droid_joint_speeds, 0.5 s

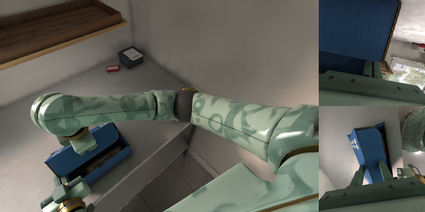R joints 63 2 -71 97 89 -131 28, 433 61 176, 24 5 -97, -96 -16 -25, 42. L joints -15 12 -30 111 -74 -49 103, 416 181 104, 98 18 -10, -18 98 0, 2. Torso joints 332. Base. Camera 135 -36 622, 55 -29 -78, -47 -88 0

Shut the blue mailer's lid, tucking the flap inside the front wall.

[-0.05, 0.01, -0.03, 0.03, -0.26, 0.12, -0.08, 0.63, 0.00, 0.00, 0.00, 0.00, 0.00, 0.00, 0.00, 1.00, 0.000, 0.000, 0.000, 0.000]
